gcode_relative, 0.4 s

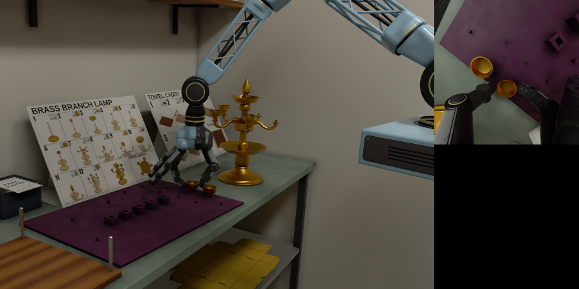R 688 245 45, -1 0 -100, 64 77 -1, 38, tips 0 -31 176, 30 122 160, 0 30 179, -30 124 157. Camera -275 1194 476, 66 -72 -23, -73 -68 5

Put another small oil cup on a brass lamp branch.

G91 G1 X0.0 Y0.5 Z9.7 A0.0 B0.0 C0.0 S20.7
M100 (thumb) 0.0 12.4 -3.1
M100 (index) 0.0 -12.2 10.2
M100 (middle) 0.0 -16.5 -5.4
M100 (ring) 0.0 -10.7 8.2
